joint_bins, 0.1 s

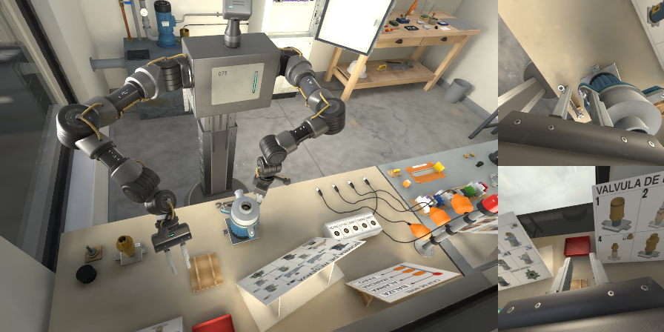R joints 98 52 -124 100 -18 -31 -62, 686 -364 258, 78 7 -62, 9 -100 0, 32. L joints 93 0 -112 93 -68 2 50, 470 12 167, 0 0 -100, 72 -69 0, 34. Torso joints 870. Base. Camera 985 -350 1082, -57 31 -76, 36 93 11

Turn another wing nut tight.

128 128 128 128 128 128 128 74 127 128 130 133 126 125 139 78 128 128 128 128
